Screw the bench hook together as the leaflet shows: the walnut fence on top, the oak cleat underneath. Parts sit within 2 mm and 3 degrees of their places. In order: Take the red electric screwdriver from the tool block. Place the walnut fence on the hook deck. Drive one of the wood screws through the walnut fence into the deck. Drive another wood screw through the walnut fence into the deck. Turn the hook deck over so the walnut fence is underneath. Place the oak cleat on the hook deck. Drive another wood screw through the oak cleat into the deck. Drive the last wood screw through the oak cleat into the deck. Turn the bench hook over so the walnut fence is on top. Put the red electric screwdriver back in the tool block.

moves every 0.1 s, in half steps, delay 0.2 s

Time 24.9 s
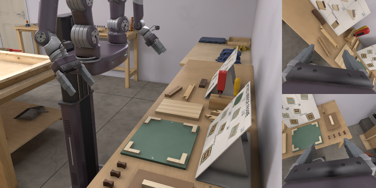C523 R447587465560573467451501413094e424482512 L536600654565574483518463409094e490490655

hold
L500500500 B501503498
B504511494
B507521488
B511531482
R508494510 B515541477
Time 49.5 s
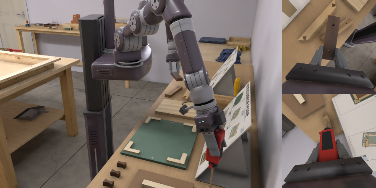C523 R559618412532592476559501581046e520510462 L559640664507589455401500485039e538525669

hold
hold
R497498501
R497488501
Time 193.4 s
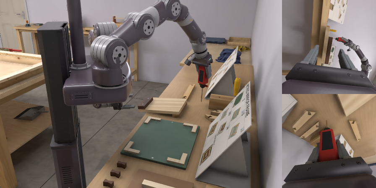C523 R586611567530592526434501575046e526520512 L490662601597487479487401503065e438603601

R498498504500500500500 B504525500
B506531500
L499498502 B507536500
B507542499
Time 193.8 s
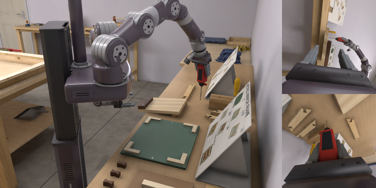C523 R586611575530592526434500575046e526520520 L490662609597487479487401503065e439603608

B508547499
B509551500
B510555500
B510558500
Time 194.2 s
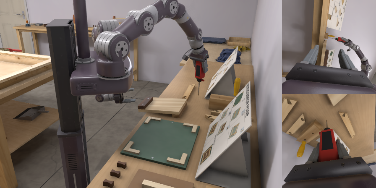C523 R586611592530592526434500575046e526520538 L491662627597487479487401503065e439603626

B510560500
B511564499
B512565499
B512565500
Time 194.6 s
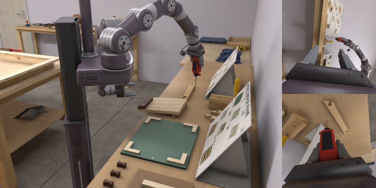C523 R587611621530592526434500575046e527520570 L492662655597487479487401503065e440603659

B511566500
B511566499
B511565499
B511563500
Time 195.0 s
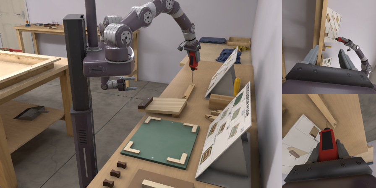C523 R588611650530592526434500575046e528520598 L493662684597487479487401503065e441603687

B511562500
B511559500
B510555500
B509551500
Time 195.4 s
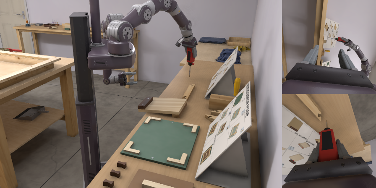C523 R589611677530592526434501575046e529520625 L493662712597487479487401503065e442603714

B508546499
B507542499
B506536500
B505531500
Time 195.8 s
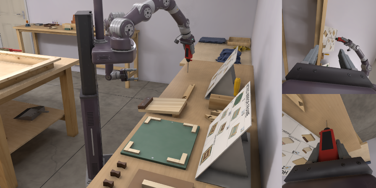C523 R589611699530592525434501575046e529520646 L494662733597487479487401503065e442603735

B504524500
B503519500
B502513500
hold
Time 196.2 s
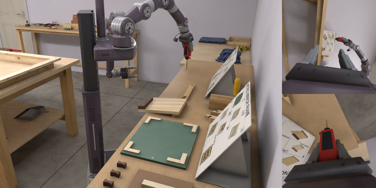C523 R590611710530592525434501575046e530520655 L494662745597487479487401503065e443603744

hold
hold
hold
hold
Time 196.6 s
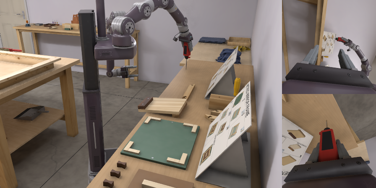C523 R590611714530592526434501575046e530520658 L494662748597487479487401503065e443603748

hold
hold
hold
hold
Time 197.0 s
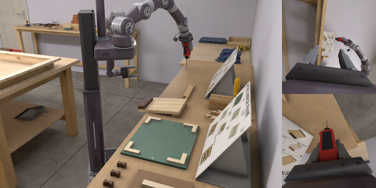C523 R590611714530592526434501575046e530520659 L494662748597487479487401503065e443603748

R501494474
R503492451
R508488425
R511486404
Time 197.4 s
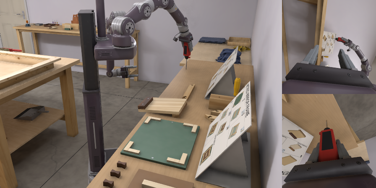C523 R590611712530592526434500575046e530519658 L494662748597487479487401503065e443603748

R514484394
R514484392
R514484394
R514486394
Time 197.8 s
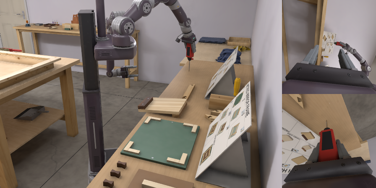C523 R592609693530592526434500575046e532510648 L494662748597487479487401503065e443603748

R516484393498500499500
R516486393498502499500
R515486390498506499500
R517486391500512500500
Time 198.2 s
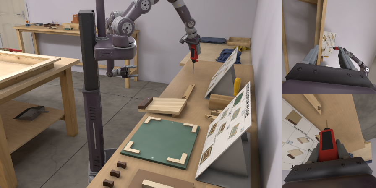C523 R596606669530592526434500575046e533503632 L494662748597487479487401503065e443603748

R519488392500522500500
R520488390500534500500
R520490390500542500500
R520490390499544502500
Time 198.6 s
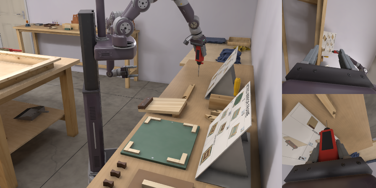C523 R599604649532592524441500581046e534501623 L494662748597487479487401503065e443603748

R522490389498544499500
R522492389498544499500
R524494390500546500500
R526494391500546500500
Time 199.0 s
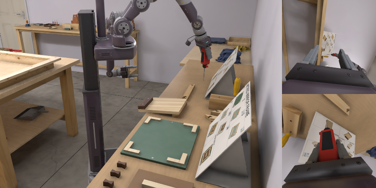C523 R603602626538592512468500595046e534499614 L494662748597487479487401503065e443603748

R525498388500544500500
R528498392501544498500
R530504393500546500500
R530506397498544499500
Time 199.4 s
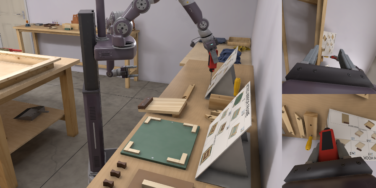C523 R609602600539592498504500600046e537501603 L494662748597487479487401503065e443603748

R525506417498536499500
R520504439499526497500
R511500467499514497500
R502498490
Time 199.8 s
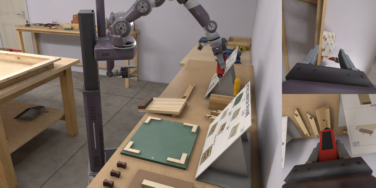C523 R615604580537592487533500595046e541507597 L494662748597487479487401503065e443603748

R500494500500502500500
R497496501
hold
hold
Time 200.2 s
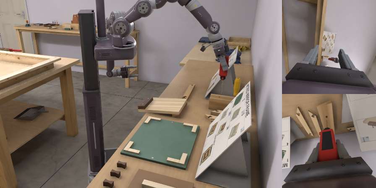C523 R616604578537592485537500593046e541508596 L494662748597487479487401503065e443603748

hold
R495508502
R490520507
R489524506
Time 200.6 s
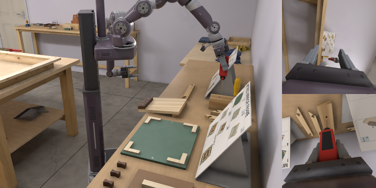C523 R616605578537592485537500593046e541508596 L494662748597487479487401503065e443603748

R492520503
R496520500
R498518499
R498508499
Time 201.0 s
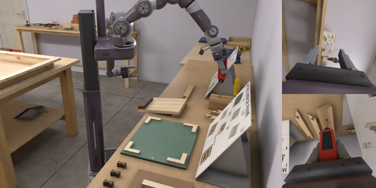C523 R615611579537592485537500593046e543511597 L494662748597487479487401503065e443603748

hold
hold
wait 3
R496496500
hold
